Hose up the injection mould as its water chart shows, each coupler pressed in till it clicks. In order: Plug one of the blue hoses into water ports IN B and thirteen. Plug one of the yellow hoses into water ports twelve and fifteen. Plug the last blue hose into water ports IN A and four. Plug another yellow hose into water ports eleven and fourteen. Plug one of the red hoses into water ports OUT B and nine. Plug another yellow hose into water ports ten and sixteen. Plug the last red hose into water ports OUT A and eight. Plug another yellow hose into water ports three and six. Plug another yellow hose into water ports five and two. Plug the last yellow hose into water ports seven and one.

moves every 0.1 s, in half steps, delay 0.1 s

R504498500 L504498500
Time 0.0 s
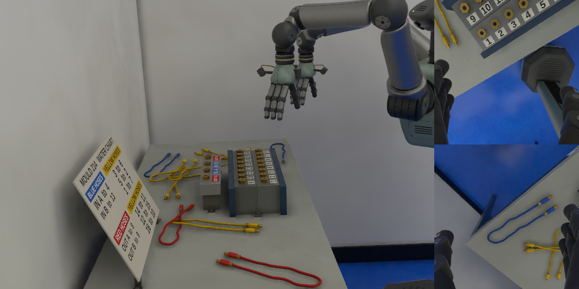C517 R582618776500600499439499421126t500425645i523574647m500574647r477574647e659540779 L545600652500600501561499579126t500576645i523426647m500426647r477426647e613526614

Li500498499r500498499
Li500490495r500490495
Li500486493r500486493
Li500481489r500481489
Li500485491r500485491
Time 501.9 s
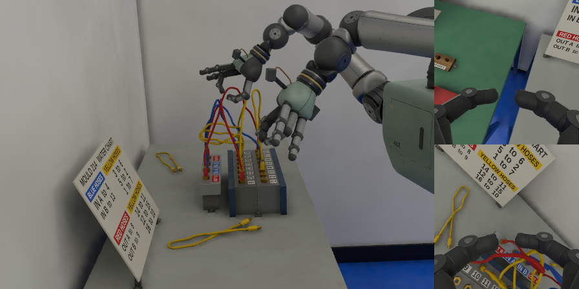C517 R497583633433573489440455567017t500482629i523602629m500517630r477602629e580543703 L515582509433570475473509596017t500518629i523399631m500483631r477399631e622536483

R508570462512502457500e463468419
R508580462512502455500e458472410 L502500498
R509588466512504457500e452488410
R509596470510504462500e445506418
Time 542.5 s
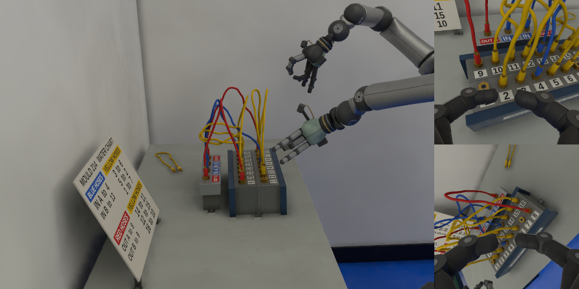C517 R561586730427568499559564549017t500482629i523602629m500517631r477602629e659544786 L544627649421552531535497594017t500518629i523398629m500483631r477398630e648568570

R505476518474526495500e516482493 L529396469501484482500
R504482512482518497500e510486494 L527392467499482484500
R504490506490508498500 L527394467499482484500
L525394469501482484500
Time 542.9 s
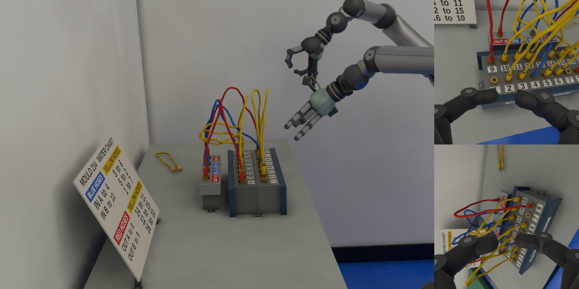C517 R562582733429571499568568526017t500482629i523602629m500517631r477602629e662542786 L550605642425562523523492597017t500518629i523398629m500483631r477398630e656556570

R502500502500500500500 L523404473501484486500e523448525
L521416475500486488500
L517434481500488492500
L514454487500492494500
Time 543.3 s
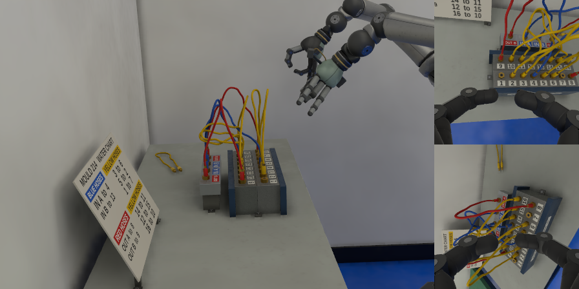C517 R562582733429571499568568525017t500482629i523602629m500517631r477602629e662542787 L555586636429569516511489599017t500518629i523398629m500483631r477398630e662546574

L508474494
hold
hold
hold
hold
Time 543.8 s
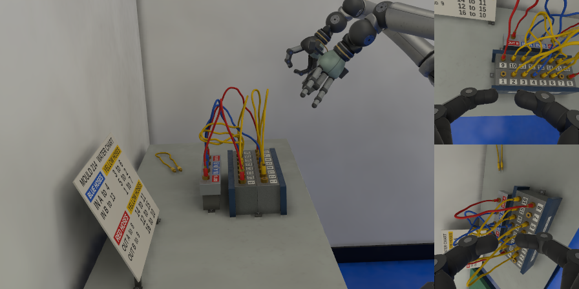C517 R562582733430571499568568526017t500482629i523602629m500517631r477602629e662542787 L556582634430570514508488599017t500518629i523398629m500483631r477398630e663543576

B501499500
B506498500
B512496500
B519493500
R496504502 B525490501
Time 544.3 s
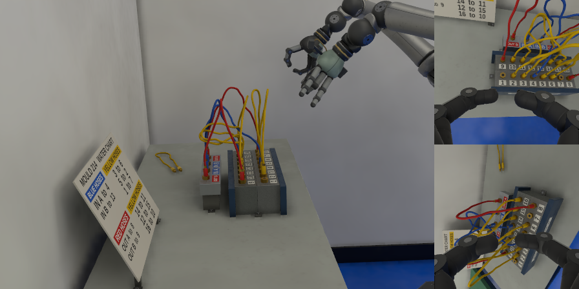C517 R560581734429571499568569526017t500482629i523602629m500517631r477602629e659542788 L555581635430570514509488599017t500518629i523398629m500483631r477398630e660543577

L498500504 B530488501
B535486501
B541484501
B545483502
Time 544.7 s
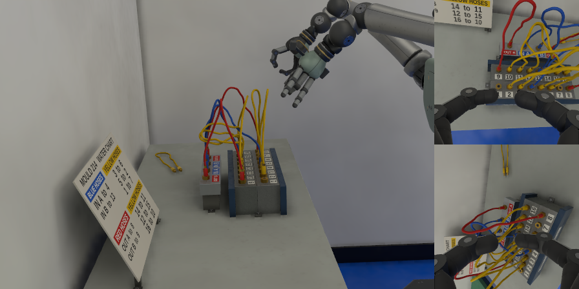C517 R547582739429571498568568526017t500482629i523602629m500517631r477602629e646542793 L541582640430570514508489599017t500518629i523398629m500483631r477398630e648543582

B549481502
B552479501
B554479501
B557478502
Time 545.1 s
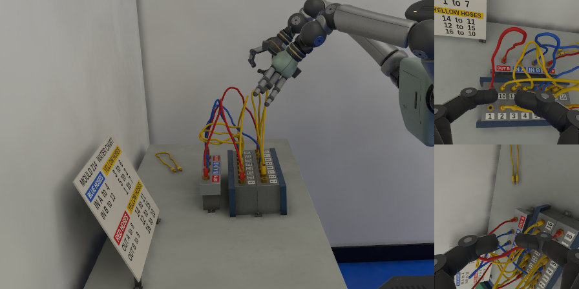C517 R526582747430571498568568526017t500482629i523602629m500517631r477602629e626542801 L521582648430570514508488599017t500518629i523398629m500483631r477398630e628543591

B558477502
B558477501
B558477501
B557478502
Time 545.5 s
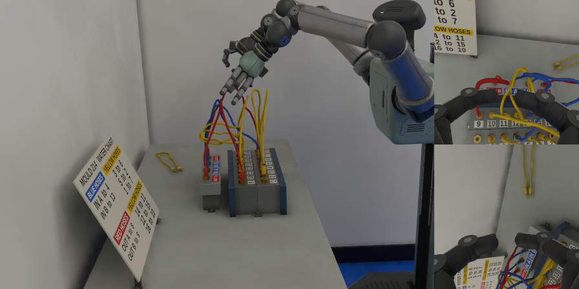C517 R501582757429571498568568526017t500482629i523602629m500517631r477602629e600542811 L496582658430570513507489599017t500518629i523398629m500483631r477398630e604543601

B556478502
B553479502
B550480501
B547482501
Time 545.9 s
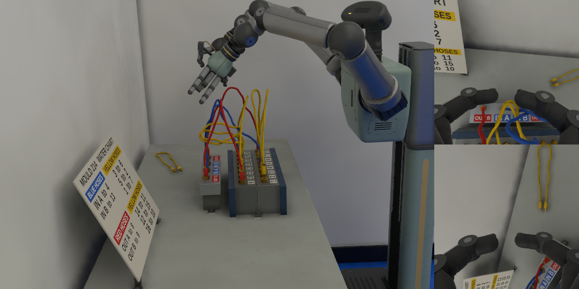C517 R476582766430571497568568527017t500482629i523602629m500517631r477602629e576542821 L472582667430570513507489599017t500518629i523398629m500483631r477398630e580543610

B542484501
B537485501
B533487501
B527490501
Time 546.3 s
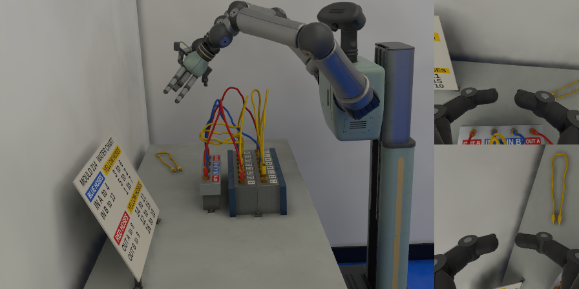C517 R458582773430571497568568527017t500482629i523602629m500517631r477602629e557542829 L454582674430570513507489599017t500518629i523398629m500483631r477398630e562543618

B521492501
B515494501
B508497500
hold
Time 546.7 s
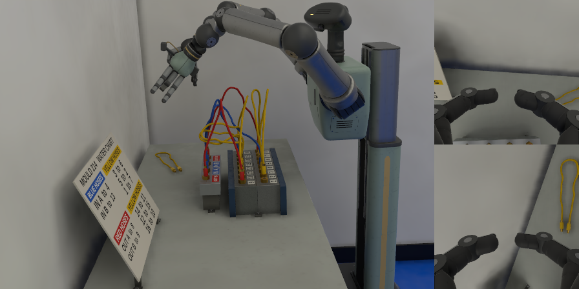C517 R448582777430571497568568527017t500482629i523602629m500517631r477602629e547541832 L445582677430570512506489599017t500518629i523398629m500483631r477398630e553543621

hold
hold
hold
hold
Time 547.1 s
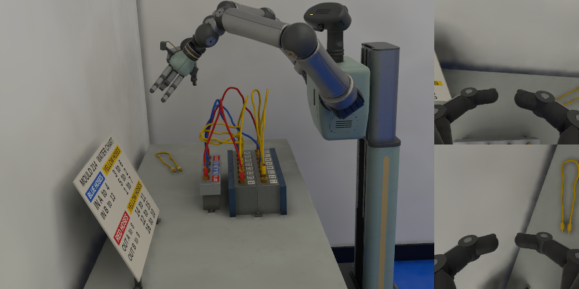C517 R448581777429571497568569527017t500482629i523602629m500517631r477602629e547541832 L445581678430570513506489599017t500518629i523398629m500483631r477398630e552543621

hold
hold
hold
R504514492500500490500e491494480
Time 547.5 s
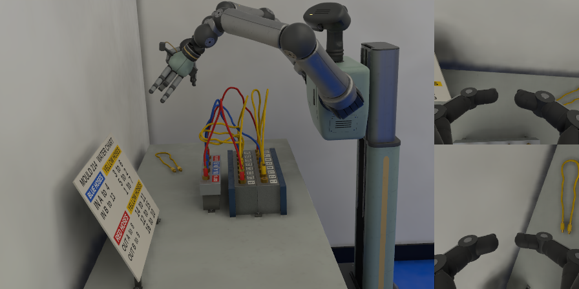C517 R447582777430571497568568527017t500482629i523602629m500517631r477602629e547542832 L444582678430570513506489599017t500518629i523398629m500483631r477398630e552543622

R501534484499500478500e485488463
R499548474497500468500e470492449
R499558470496498462500e458502440
R499570468496498458500e453504428
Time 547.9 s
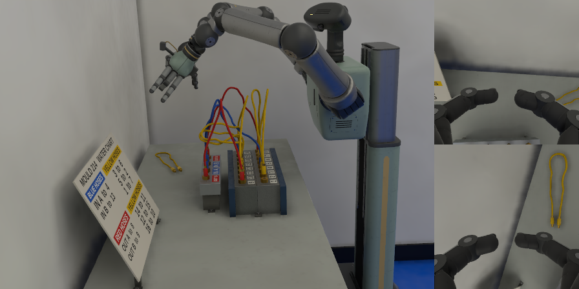C517 R448588773440580496577558527017t500482629i523602629m500517631r477602629e544540826 L444582678430570513506489599017t500518629i523398629m500483631r477398630e552543622

R499576470496498458500e451510420
R501578472496500460500
R503586476497500464500
R501596480497498468500 L502498502
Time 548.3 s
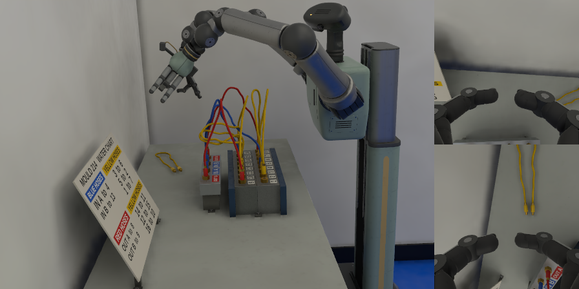C517 R448605767468595494591532527017t500482629i523602629m500517631r477602629e534542810 L444582677430570513506489599017t500518629i523398629m500483631r477398630e552543622

R501602484499498472500
R502604488499500476500
R502608492497500478500
R502612496497498482500
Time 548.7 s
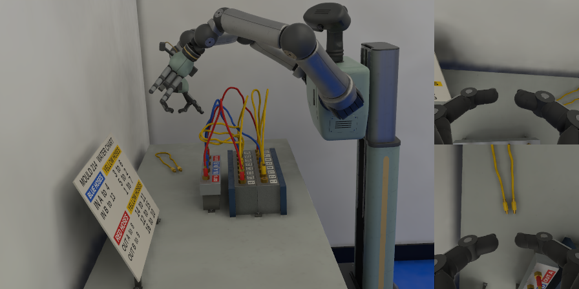C517 R448627762490599493596512527017t500482629i523602629m500517631r477602629e524553800 L444582678430570513506489599017t500518629i523398629m500483631r477398630e552543622

R502608498499500486500
R504600496499500486500
R504584496498500488500
R502566498498500492500
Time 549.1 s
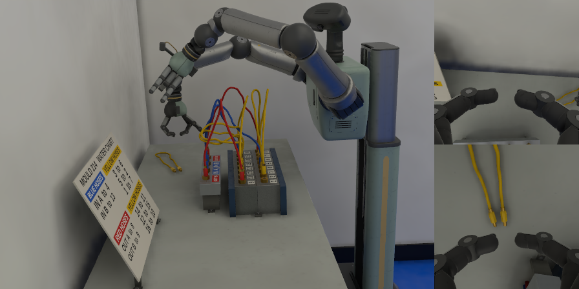C517 R448650761503600492596500527017t500482629i523602629m500517631r477602629e516567795 L444582678430570513506489599017t500518629i523398629m500483631r477398630e552543622

R502544500500500494500
R504522500
R504506502
hold
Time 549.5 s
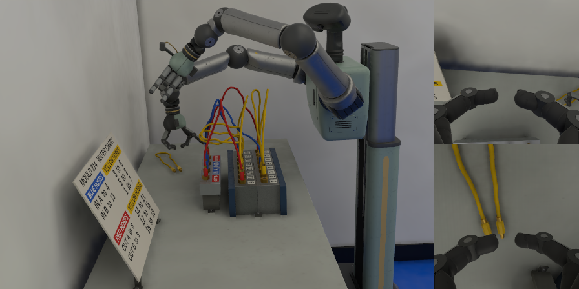C517 R448661760508599492596495528017t500482629i523602629m500517631r477602629e514575791 L444582677430570513506489599017t500518629i523398629m500483631r477398630e552543622

hold
R500520498500498500500
R496544492
R496558490500496500500
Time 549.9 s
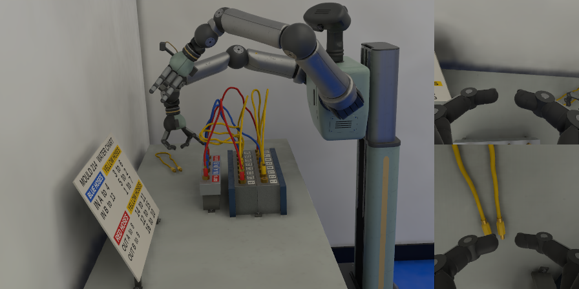C517 R448663760508599492596495528017t500482629i523602629m500517631r477602629e513576791 L444582678430570513506489599017t500518629i523398629m500483631r477398630e552543622

R496558492
R498554496
R502546500
R504540502
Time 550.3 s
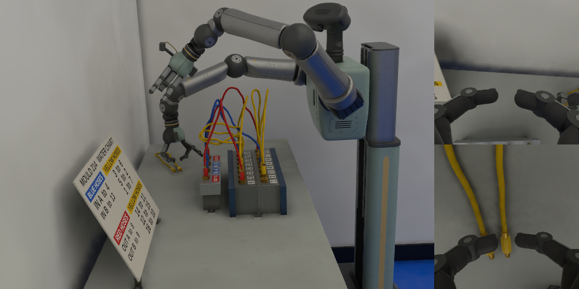C517 R446676758508599492595494530017t500482629i523602629m500517631r477602629e512584787 L444582677430570513506489599017t500518629i523398629m500483631r477398630e552543622

R502534502
R502520502
R506512502500498500500t500500501m500498500
Rt500503502m500495500
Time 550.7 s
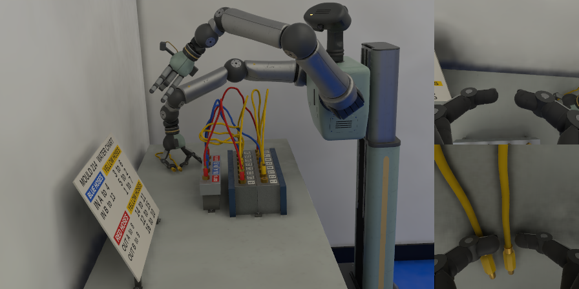C517 R446681758507599492595496530015t500483627i523602629m500517631r477602629e511588787 L445582677430570513506488599017t500518629i523398629m500483631r477398630e552543622

hold
Rt500503502m500495500
Rt500497502m500495500
R510510504m500495500
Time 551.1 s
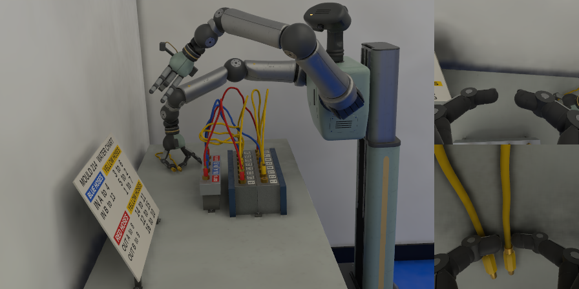C517 R445681758506599491595497531008t500486627i523602629m500512631r477602629e511588787 L444582677430570513506488599017t500518629i523398629m500483631r477398630e552543622

Rm500495500
Rm500495500
Rm500495500
Rm500494500
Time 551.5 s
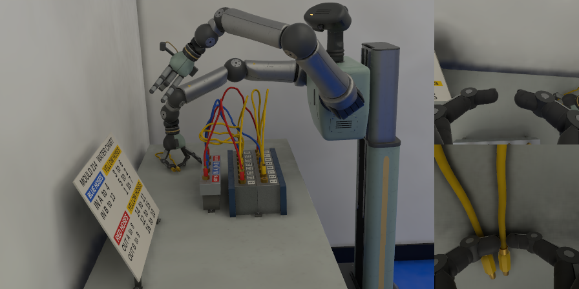C517 R445681758507599491595496531005t500484627i523602629m500506631r477602629e511588787 L444582677430570513506488599017t500518629i523398629m500483631r477398630e552543622

Rt500500501m500497499
Rt500503500i500499501m500496497r500499501
Rt500505499i500496504m500493495r500495504
Rt500506499i500494505m500491494r500494505
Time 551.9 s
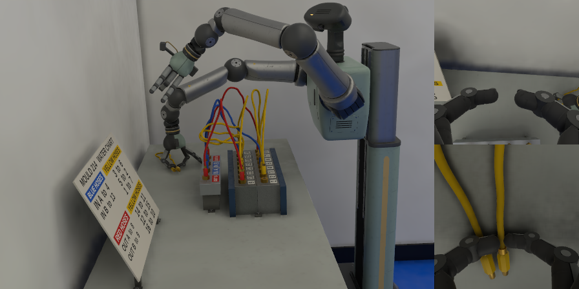C517 R446681758507599491595496531003t500484627i523602629m500505631r477602629e511588787 L444582677430570513506488599017t500518629i523398629m500483631r477398630e552543622

Ri500494505r500494505
Ri500494505m500492495r500494505
Ri500494505r500493505
Rr500493504
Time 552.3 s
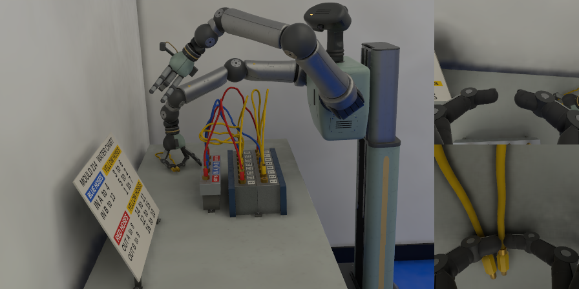C517 R445682758507599491595496531001t500485627i523598633m500504630r477595635e511588787 L444582677430570513506488599017t500518629i523398629m500483631r477398630e552543622

Ri500492506r500493504
Rr500493504
Rr500493504
Rr500493504
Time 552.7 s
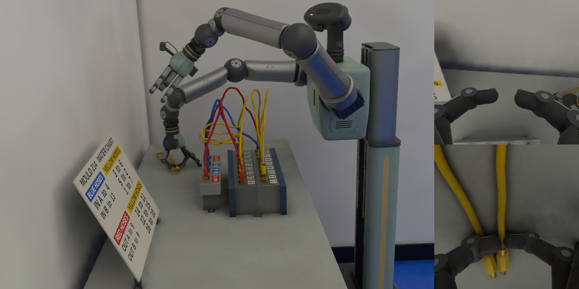C517 R446681758507599492595495531001t500485627i523595636m500504631r477589639e511588787 L444582677430570513506488599017t500518629i523398629m500483631r477398630e552543622

Rr500493504
R504506502t500508498i500496503m500487492
R504490502t500513493i500497502m500480484r500495503
R504474502t500517490i500497502m500474477r500495503
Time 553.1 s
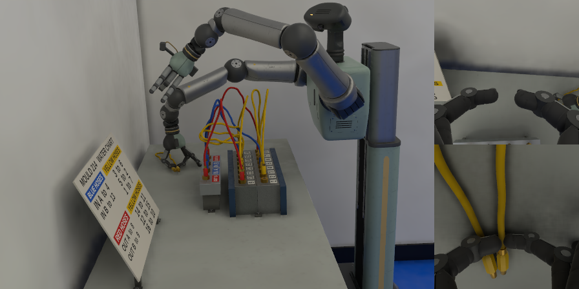C517 R446681758508599492595495531001t500486627i523594637m500504631r477586641e511588786 L444582677430570513506488599017t500518629i523398629m500483631r477398630e552543622

R504462502t500517490i500498501m500474478r500495502
R504456502t500514493i500499501m500479484r500495502
R504456502t500510495i500499501m500483489r500494503
R506466502t500509496m500486491
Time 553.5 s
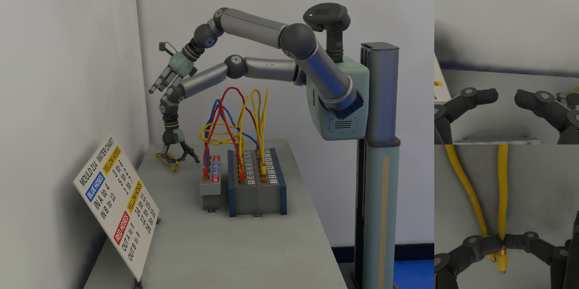C517 R446674758508599492595495531000t500487628i523587641m500503631r477579644e512584787 L444582678430570513506489599017t500518629i523398629m500483631r477398630e552543622

R504482502i500501500m500485490r500498501
hold
Ri500502499r500501499
Ri500499500
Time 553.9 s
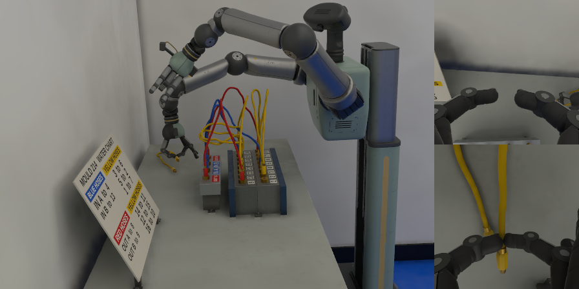C517 R446670758508599492595495531000t500487629i523587641m500504632r477576646e512581787 L444582677430570513506488599017t500518629i523398629m500483631r477398630e552543622

hold
hold
R506498502i500496502
Ri500495502
Ri500495502
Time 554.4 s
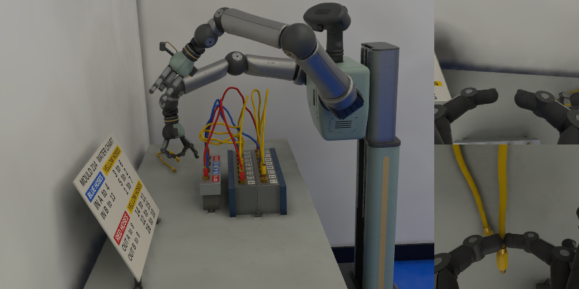C517 R446670758508599492595495531000t500487629i523585642m500504632r477577645e512581787 L444582677430570513506489599017t500518629i523398629m500483631r477398630e552543622

Ri500496502
Ri500497501
hold
R504480502 L505498480
R504454502 L506498450
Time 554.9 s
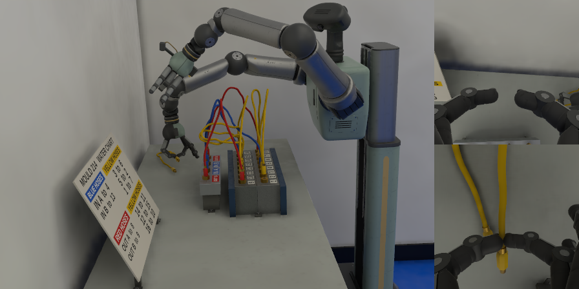C517 R446670758508599492595495531000t500487629i523578645m500504632r477577645e512581787 L444582677430570513506489599017t500518629i523398629m500483631r477398630e552543622

R504434502500500502500 L507498436500498500500
R506430502502498504500 L508496440
R506422504502496510500 L504498462
R508414506503492518500
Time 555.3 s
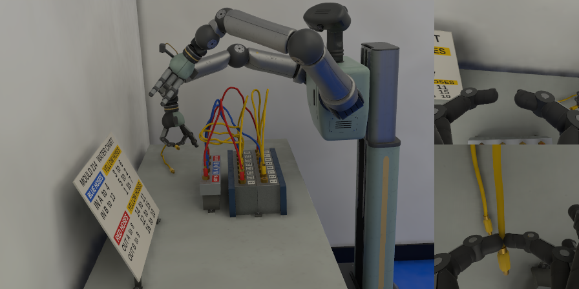C517 R446656758506600493595497531000t500487629i523578645m500504632r477577645e514573788 L445582664430570512506488599017t500518629i523398629m500483631r477398630e556546615

R510402510505490522500 L502498502
R510398510507490524500
R510398506509488524500
R508398504509486522500
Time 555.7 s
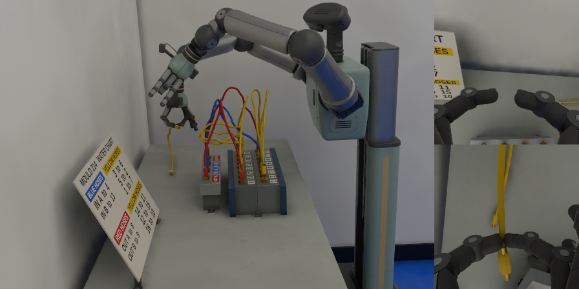C517 R447635760489599496592512538000t500487629i523578645m500504632r477577645e520558798 L445582664430570512506489599017t500518629i523398629m500483631r477398630e557547614

R506394504507486520500e542438508
R506396506507486520500t500511494m500483488r500501500
R506396504507484518500t500512493m500481486
R506396504509484516500t500513492m500479484
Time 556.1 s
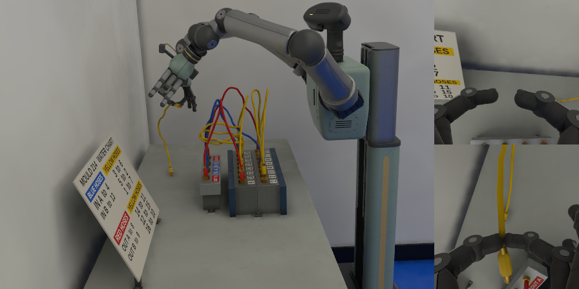C517 R448613760474597499584523549000t500487629i523578645m500504632r477578645e530545801 L445582663430570512505489599017t500518629i523398629m500483631r477398630e557547614

R506396502509484514500t500511493i500499501m500481486r500499500
R504394502507482514500t500512492m500480484 L502498502
R504394502508480512500t500514491m500477482
R506398500508480512500t500516489m500475479
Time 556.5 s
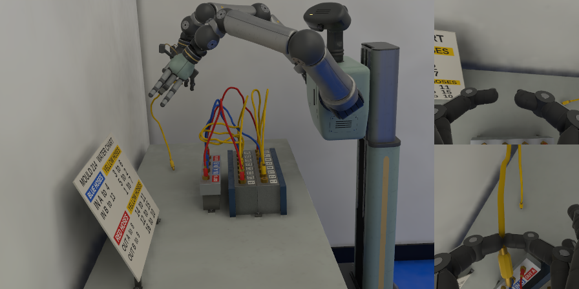C517 R449590761464593500574529561000t500487629i523577645m500504632r477577645e538535799 L445582663430570512505489599017t500518629i523398629m500483631r477398630e557547614

R508400494510478512500t500518488i500501500m500473476r500501500
R512404490512476510500t500518487m500472475
R517410481514470507500
R521420473516466507500t500518487
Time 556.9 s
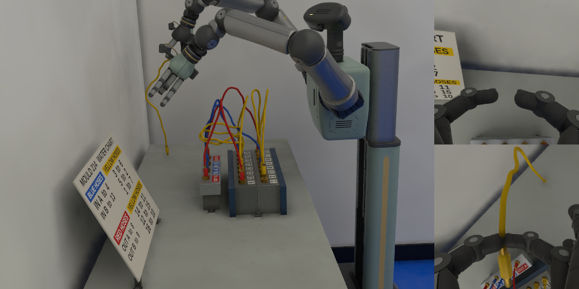C517 R450569758457590501559528575000t500487629i523578645m500503631r477578645e546528790 L445582663430570512505489599017t500518629i523398629m500483631r477398630e557547614

R527434465518462505500
R532444459518460503500i500500499
R534458455518460501500
R536466451520458501500
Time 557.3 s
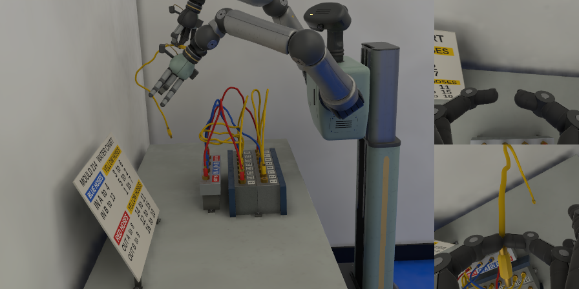C517 R456555750453588499534519592000t500487629i523578645m500504631r477578645e553524780 L445582663430570512505489599017t500518629i523398629m500483631r477398630e557547614

R536472451520458499500
R536474453518460499500
R530478461516468501500i500500501
R523484473512476502500
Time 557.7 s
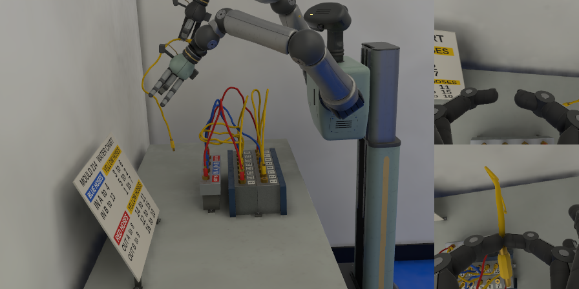C517 R463549739453588498504504600000t500487629i523578645m500504631r477578645e560522772 L445582663430570512505489599017t500518629i523398629m500483631r477398630e557547614

R515490485506486500500
Ri500499500
hold
hold
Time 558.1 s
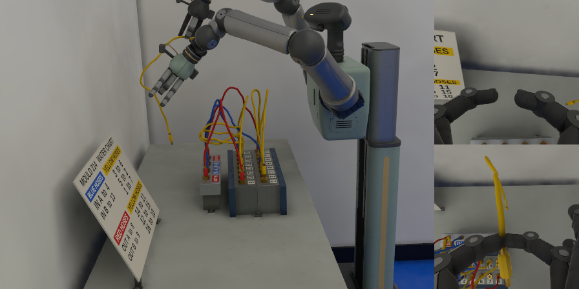C517 R466548736453588498496500600000t500487629i523577645m500504631r477578645e563521769 L445582663430570512505489599017t500518629i523398629m500483631r477398630e556547614

hold
hold
hold
hold
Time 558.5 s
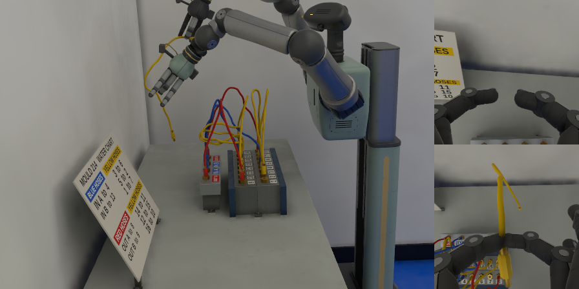C517 R466548736453588498496500600000t500487629i523577645m500504631r477578645e563521769 L445582663430570512505489599017t500518629i523398629m500483631r477398630e557547614

hold
hold
hold
B499499498
